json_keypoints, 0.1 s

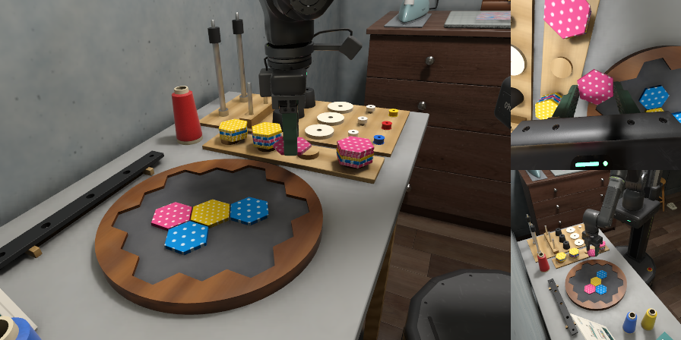R 569 71 74, -1 0 -100, 3 100 0, 54. Camera 556 608 334, 12 -85 -51, -99 -10 -7
{"arm": {"points": [569.7, 71.9, 193.8, 567.9, 34.4, 73.9, 570.2, 108.4, 73.6]}}

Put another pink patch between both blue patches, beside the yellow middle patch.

{"arm": {"points": [591.4, 118.3, 198.2, 586.8, 84.1, 78.2, 596.1, 152.8, 78.3]}}
